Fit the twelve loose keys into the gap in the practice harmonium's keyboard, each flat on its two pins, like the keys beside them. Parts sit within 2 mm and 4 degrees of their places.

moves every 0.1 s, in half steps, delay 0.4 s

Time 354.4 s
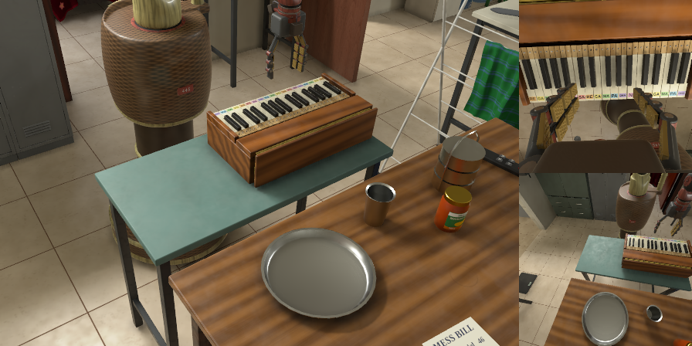C540 R527685601500600500418500443099e464540640

hold
hold
hold
hold
hold
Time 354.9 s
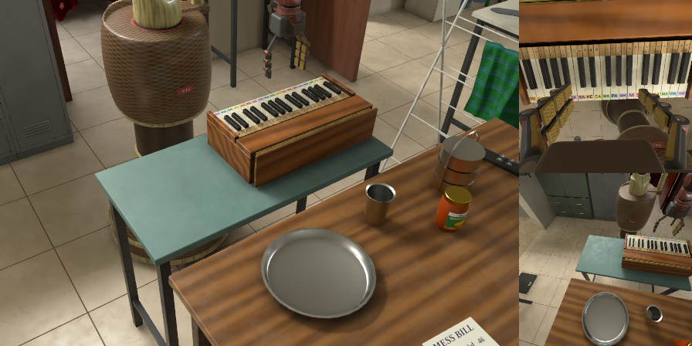C540 R527685601500600500418500443110e464540640

hold
hold
hold
hold
hold
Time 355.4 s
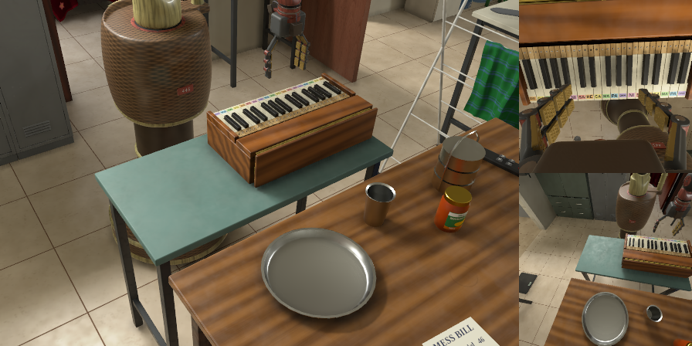C540 R527685601500600500418500443110e464540640

done
